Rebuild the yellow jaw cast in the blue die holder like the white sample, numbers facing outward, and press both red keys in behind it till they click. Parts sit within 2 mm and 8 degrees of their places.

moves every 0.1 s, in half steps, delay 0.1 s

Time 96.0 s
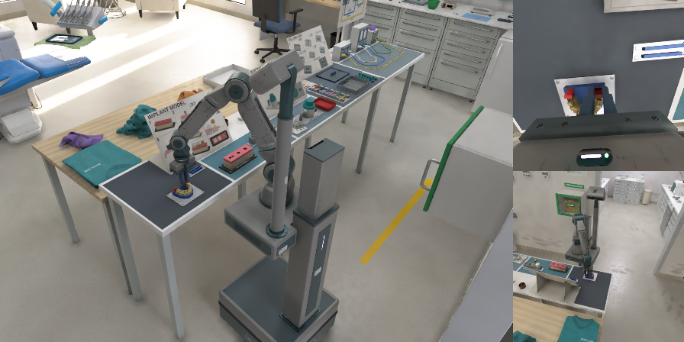C537 R423785608501600500564500577014e485664603

hold
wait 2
R500502500
R500506500
R500510500
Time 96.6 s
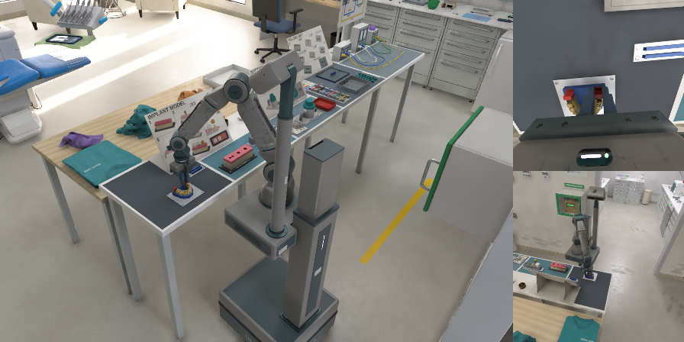C537 R423786608501600500564500577014e484664603

R500512500
R500516500
R500520500
R500520500
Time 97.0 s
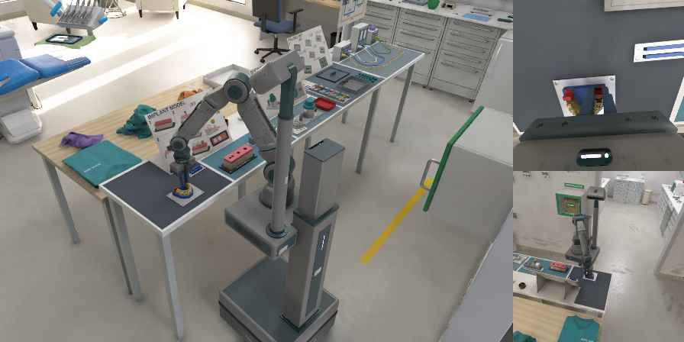C537 R423787608501600500564500577014e483664603

R498500501
hold
hold
hold
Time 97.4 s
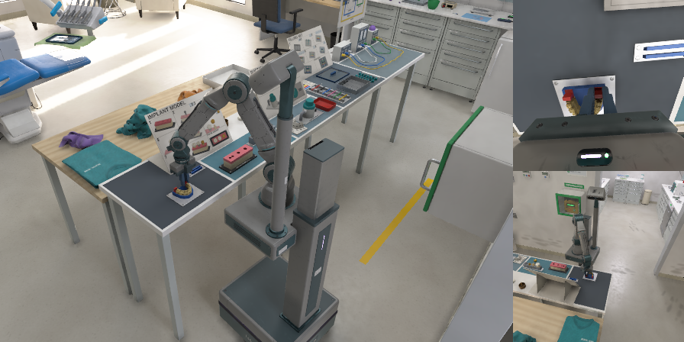C537 R423787608501600500564500577014e484664603

hold
hold
R500498500
hold
R500496500
hold
hold
R500500500
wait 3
R500500500500500500540
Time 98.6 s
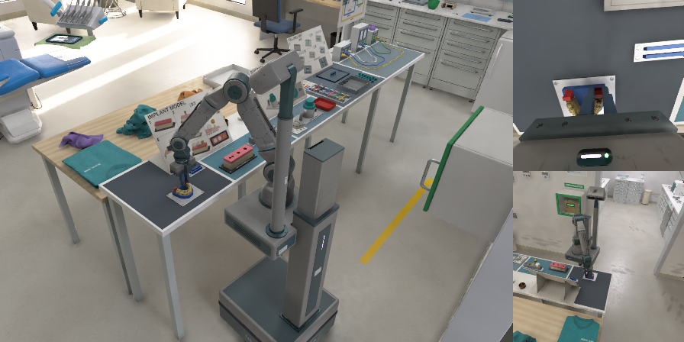C537 R423787608501600500564500577014e484664603

R500500500500500500540
R500500500500500500525
hold
hold
